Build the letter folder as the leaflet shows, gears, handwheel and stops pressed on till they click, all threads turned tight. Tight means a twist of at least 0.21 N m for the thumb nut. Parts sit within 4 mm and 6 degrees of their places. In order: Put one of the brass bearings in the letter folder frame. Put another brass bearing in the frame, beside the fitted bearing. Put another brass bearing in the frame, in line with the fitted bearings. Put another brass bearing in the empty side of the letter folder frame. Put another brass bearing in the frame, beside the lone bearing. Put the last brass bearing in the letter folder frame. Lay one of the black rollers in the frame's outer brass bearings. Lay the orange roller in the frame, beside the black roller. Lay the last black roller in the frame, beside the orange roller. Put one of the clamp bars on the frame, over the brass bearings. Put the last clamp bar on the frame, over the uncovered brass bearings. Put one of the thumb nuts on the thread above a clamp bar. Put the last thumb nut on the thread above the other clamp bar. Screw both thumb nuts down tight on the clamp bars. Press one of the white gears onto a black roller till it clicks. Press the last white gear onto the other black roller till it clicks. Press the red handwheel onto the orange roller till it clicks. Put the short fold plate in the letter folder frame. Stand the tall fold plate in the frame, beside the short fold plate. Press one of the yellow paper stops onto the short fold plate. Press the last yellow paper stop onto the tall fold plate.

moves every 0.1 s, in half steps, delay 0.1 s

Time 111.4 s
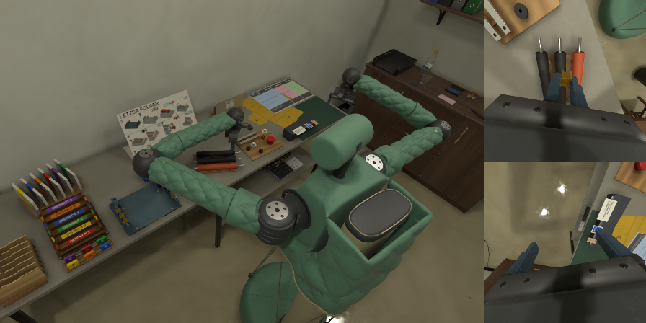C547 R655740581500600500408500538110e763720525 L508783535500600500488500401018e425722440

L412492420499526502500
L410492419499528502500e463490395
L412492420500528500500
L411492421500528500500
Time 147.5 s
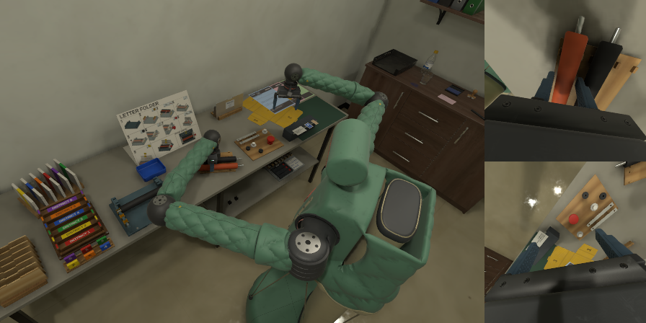C547 R581740578500600500400500494110e702719575 L485810525500600500484500599041e448741404

hold
hold
hold
hold
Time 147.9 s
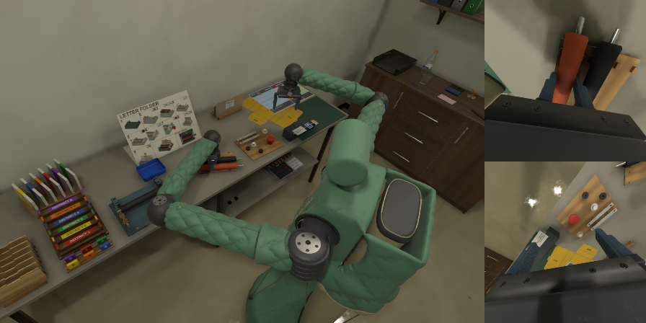C547 R581740578500600500400500494110e702719575 L485810525499600500484500599032e448741404

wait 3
L501484498
L501468496
L492440490502498501500
L483420479504496501500
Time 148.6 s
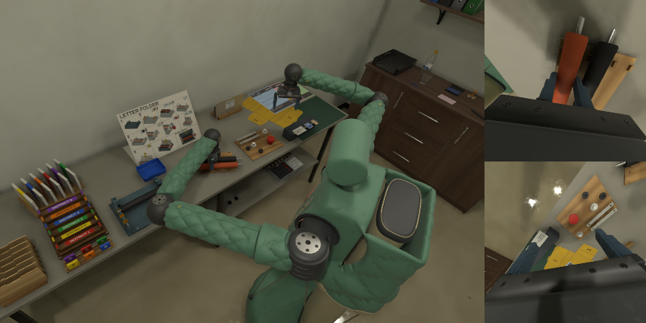C547 R581741578500600500400500494110e702719575 L484802524498600501483499598032e447738403

L462420459509492504500
L443432441513488509500
L430454430515486510500
L424468423516486511500
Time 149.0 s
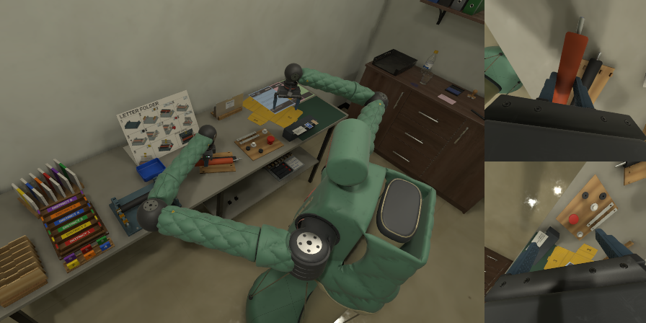C547 R581740578500600500400500493110e702719575 L474791514493599508476490597032e442731388

L422480422518486513500e478492398
L422486422518486513500e484498397
L422486422519486511500e490504396
L421488421520484509500e493504393
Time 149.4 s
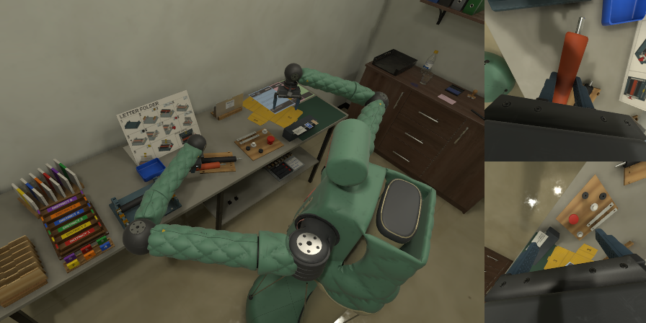C547 R581740578500600500400500494110e703718575 L458788499483596520468475591032e438730364

L419486420520484509500
L422486419520486509500
L420484418520486509500
L422486422520486509500e512508394
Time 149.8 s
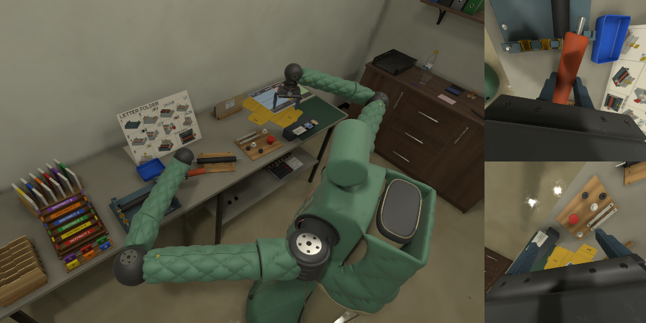C547 R581740578500600500400500494110e703718575 L441786482474591531461460583032e438731340

L422484422520486509500e516504399
L421484421523486509500e522508398
L422486419523488509500e527514402
L420490418523488509500e530512404
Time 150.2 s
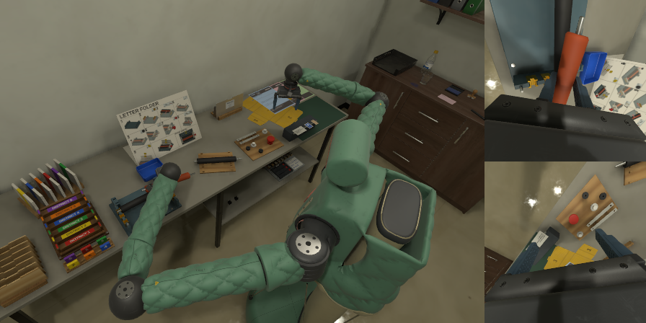C547 R581740578500600500400500494110e703719575 L423784464463583543456444570032e443732317

L424500421523488506500e533518411
L427514426523488506500e533522421
L441538437518490505500e528526442
L457554456514494505500e521530463
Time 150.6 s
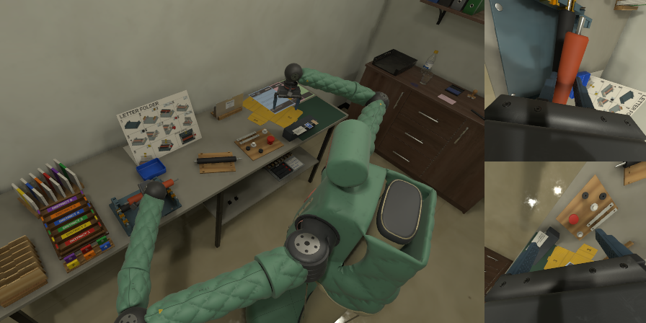C547 R581740578500600500400500494110e703719575 L410788452457575550454434559032e450736299

L477550477508496503500e510526490
L491538489
L501514496
hold
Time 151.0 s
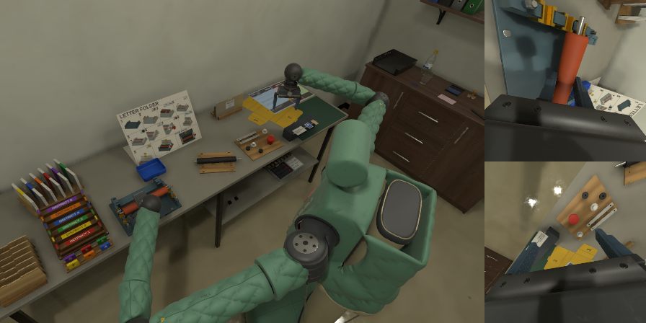C547 R581741578500600500400500493110e703718575 L406796449455573552453432556032e451740297

hold
hold
hold
hold
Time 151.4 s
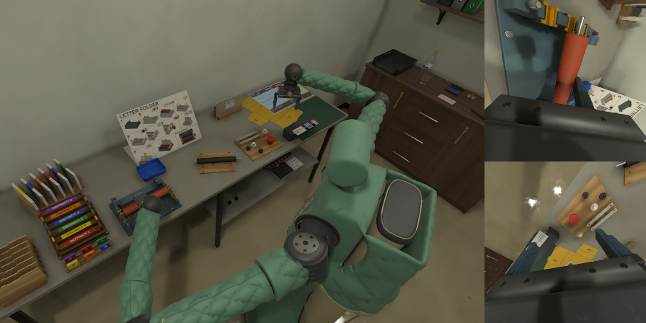C547 R581740578500600500400500493110e703718575 L407796449455573552453432556032e451740296

L501496498503500499500
L501496498504502498500
L502496497504504498500
L502496497503504495500
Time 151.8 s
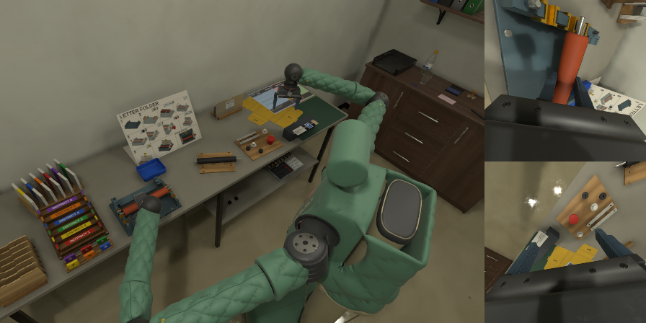C547 R581740578500600500400500494110e703718575 L407796449457573553454431556032e452740296

L501496498503506495500
L501496498505504496500
L501496498504502498500
hold
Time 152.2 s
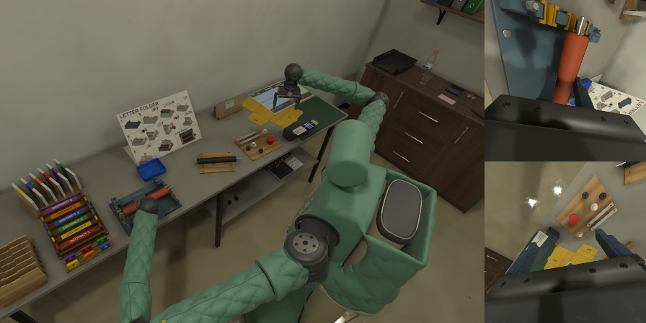C547 R581740578500600500400500494110e703718575 L407796449460573556453431556032e452740295

hold
hold
hold
hold
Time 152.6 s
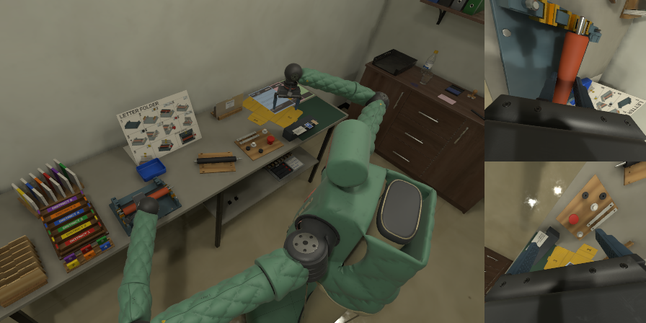C547 R581740578500600500400500494110e703718575 L407796449460573556453431556032e452740295

L502500497500500500500
L502506494498500499500
L502514494
L502518497
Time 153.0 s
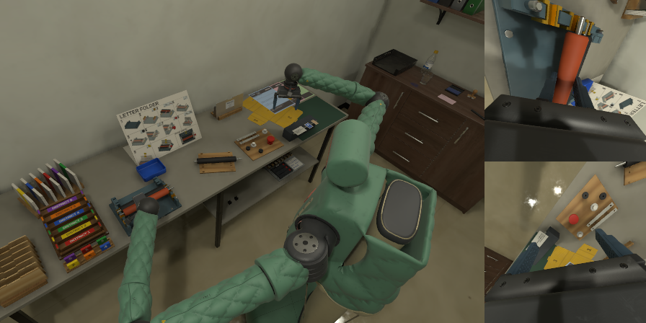C547 R581740578500600500400500494110e703718575 L407798449460573555453432557032e452740295

L501516498
L501510498
hold
hold
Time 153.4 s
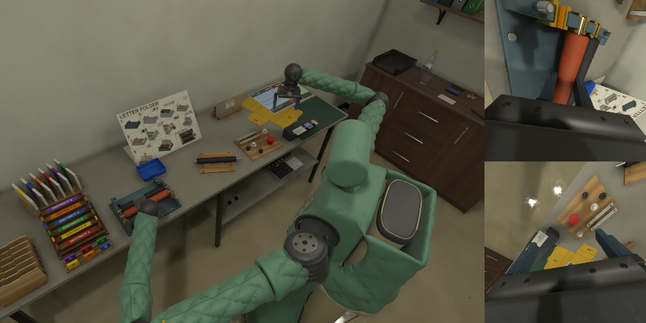C547 R581740578500600500400500494110e703718575 L407801449460573555453432557032e452742296

hold
L501498498500500500510
L501498498500500500506
hold
L501498496
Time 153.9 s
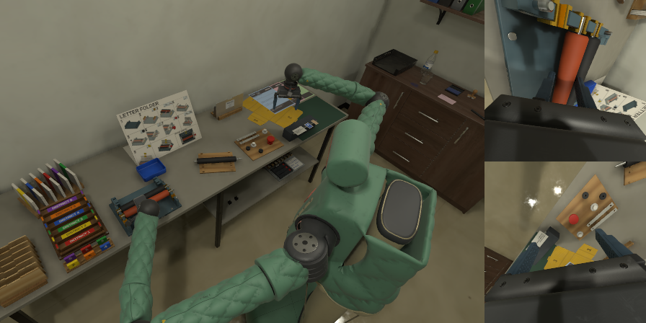C547 R581740578500600500400500494110e703718575 L407801449460574555453432557038e452742296

L503494492
L507484486
L516470477e504482483
L523454467e509476472
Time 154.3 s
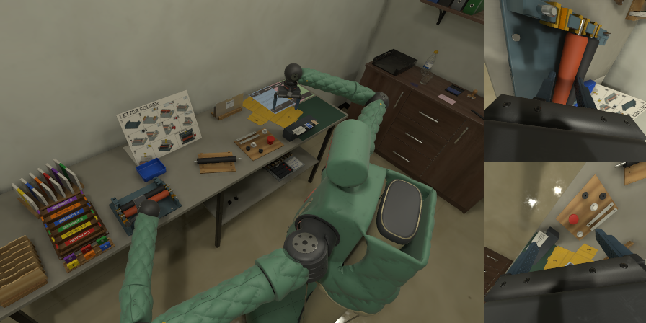C547 R581741578500600500400500493110e703719575 L409798446460573555453432557038e453740293

L524436475e506474480
L522418496497502501500e496470499
L530420528491504499503e477470537
L542438556486506495500e463478567
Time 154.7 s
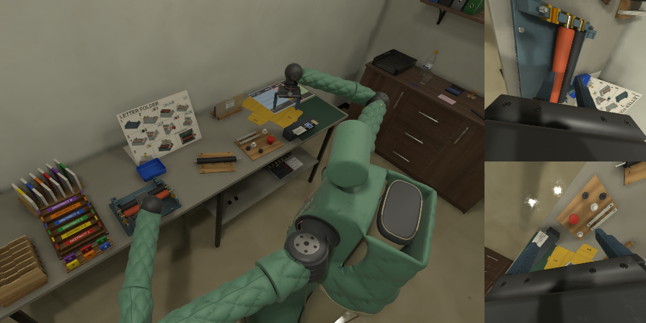C547 R581740578500600500400500494110e703719575 L415782448462576553454435560038e453734292

L558458579482510495500e454484595
L562482582479512495500e454488609
L569494584479512495500e456490613
L568502581479510495500e461496619
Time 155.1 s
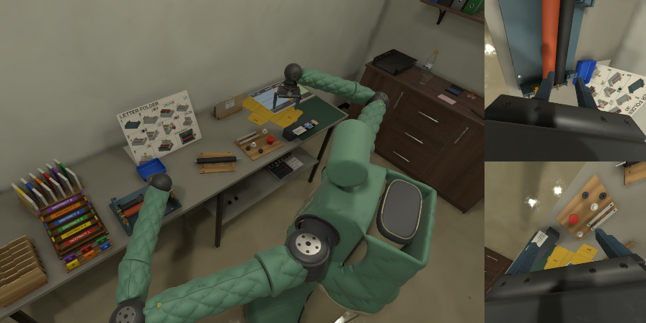C547 R581741578500600500400500493110e703719575 L426779463468583545456445571041e444730311

L567504583480510494500e466494620
L566504584480512494500e471492623
L564506583482512495500e478494623
L567504585480512494500e483494634
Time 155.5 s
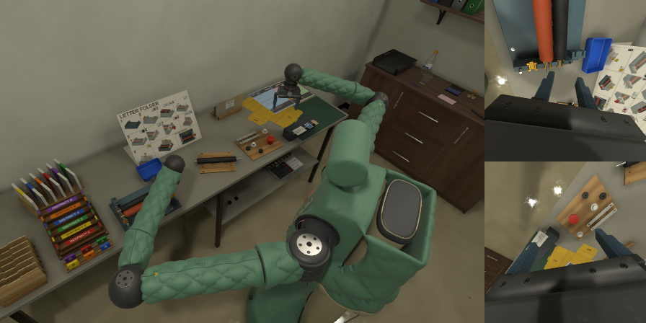C547 R581740578500600500400500494110e703718575 L441781483475591534461459582041e438728336

L569504584481512492500e490496631
L567504583481512492500e496498629
L567502583481512492500e502496630
L570504585481514492500e509500635
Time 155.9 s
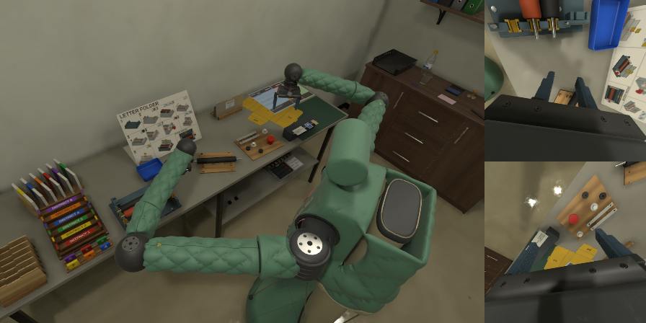C547 R581740578500600500400500494110e703718575 L454783499482596524466472590041e437727362

L567502583484514491500e515500630
L567502583484514491500e521496628
L565506582482512490500
L567504585482512490500
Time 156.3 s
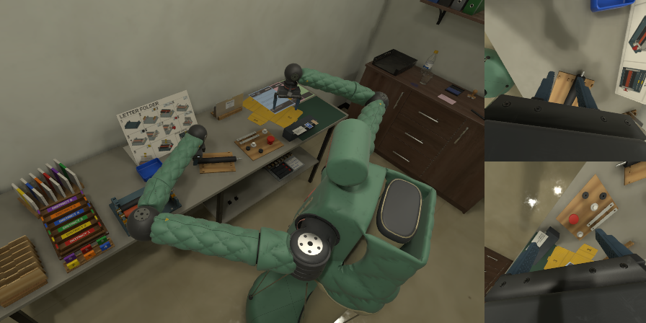C547 R581741578500600500400500494110e703719575 L467784516490599513474485595041e441725387

L566512584485514490500
L563526578485514490500
L554544566487510491500
L542558551490508493500
